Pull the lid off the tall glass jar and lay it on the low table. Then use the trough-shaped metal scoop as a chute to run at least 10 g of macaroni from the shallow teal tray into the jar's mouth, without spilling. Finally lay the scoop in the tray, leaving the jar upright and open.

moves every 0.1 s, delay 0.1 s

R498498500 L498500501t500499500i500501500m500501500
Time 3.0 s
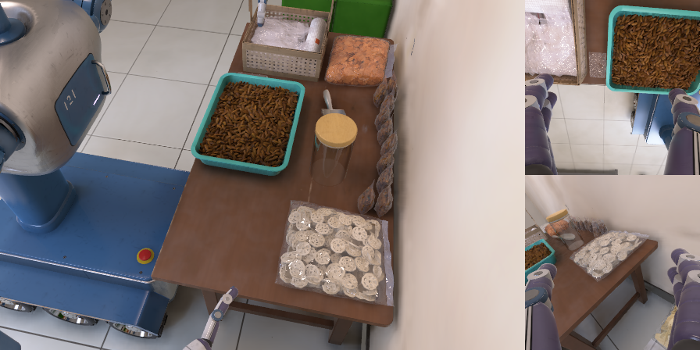C553 R497693311572523565560526424126t500425646i512574647m488574647e405613286 L501656506498600501481501402126t500575645i512426647m488426647e421581524

L498499497498502500500t500496501i500503501m500503501
L501500488496505500500t500485505i500512504m500512504
L507501474493509499500t500495502i500504502m500504502
L514502460489514498500t500486503i500511503m500511503
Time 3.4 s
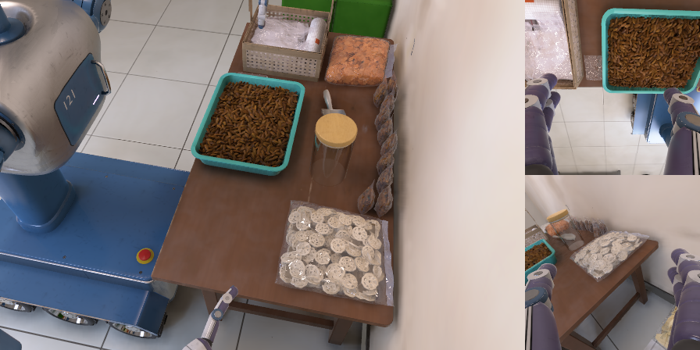C553 R497693311572523565560526424126t500425646i512574647m488574647e406613286 L502656502498600497475496403118t500567648i512432649m488432649e422580522

L519503451487517496500t500501499i500499499m500499499
L523504446487517493500t500491501i500507501m500507501
R497498500 L525506445487516491500t500509496i500492497m500492497
L526508446488515490500t500509496i500494497m500494497
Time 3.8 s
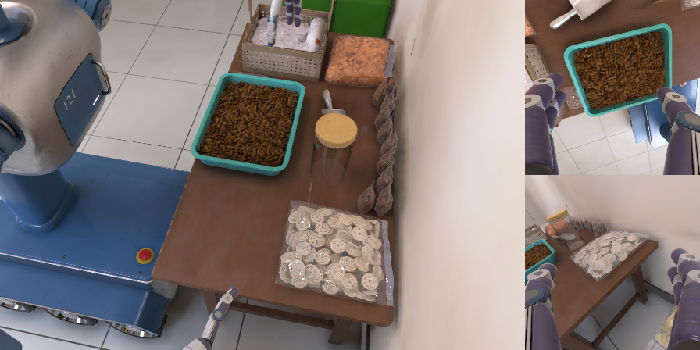C553 R497693311572523565560526424126t500425646i512574647m488574647e406613286 L512658480501598480451483414106t500561649i512437650m488437650e432573508

L527510448490514488500t500510497
L528512449491513487500
L528515447492512486500
L528517448494511486500
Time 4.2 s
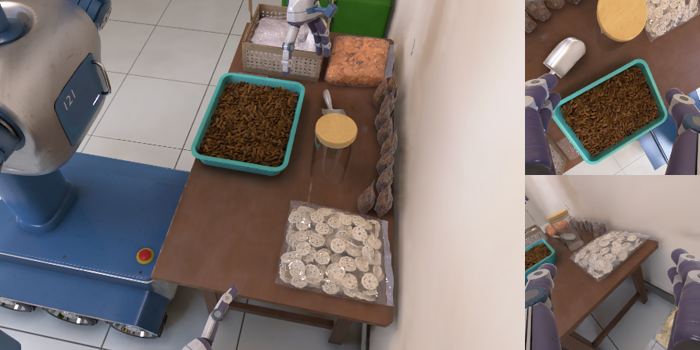C553 R497693311572523565560526424126t500425646i512574647m488574647e405613286 L526663456511594467432483429124t500571646i512430647m488430647e442571490

L526520449495510485500
L524521453497509485500
L518519462498507487500
L511514474498505491500
